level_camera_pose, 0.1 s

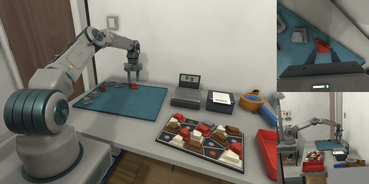R -37 397 1013, 0 100 -1, 94 0 34, 45. Base. Camera 455, 0 43 90, 100 1 0
R491599503500600499594500534045 B500500500

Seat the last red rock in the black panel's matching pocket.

R491602503500600499594500534051
